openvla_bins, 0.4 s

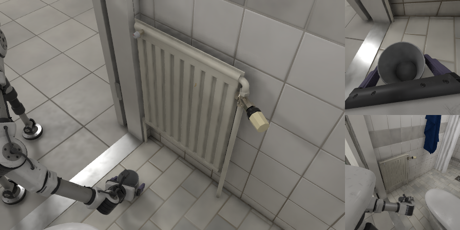R -181 282 1238, 20 -8 98, 96 21 -18, 110. Camera 1179, 0 -66 -75

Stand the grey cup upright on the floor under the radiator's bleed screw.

128 128 129 128 129 129 188
